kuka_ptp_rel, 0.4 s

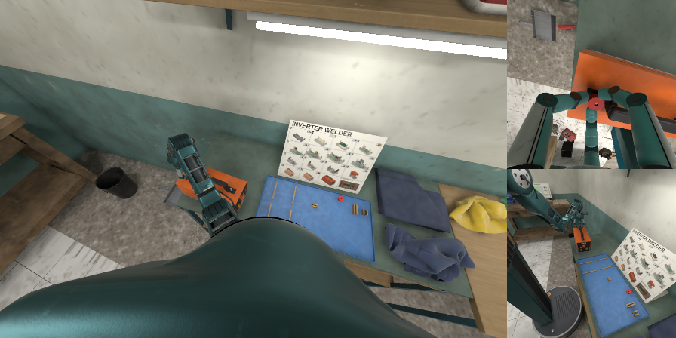R joints -44 32 86 14 -81 162, 440 380 149, -1 0 -100, -43 -90 0, 21, tips 0 -13 148, 18 10 151, -20 11 151. Torso joints 743. Base. Camera 98 13 804, 53 10 -84, 19 -98 0

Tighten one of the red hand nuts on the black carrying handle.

PTP_REL {A1 2.91, A2 2.60, A3 -4.95, A4 17.06, A5 -7.99, A6 -26.31}
GRIP(33.8)
SET_thumb({thumb_x 0.0, thumb_y -12.6, thumb_z 4.3})
SET_index({index_x 14.7, index_y 8.2, index_z 6.5})
SET_middle({middle_x -14.4, middle_y 8.0, middle_z 7.0})
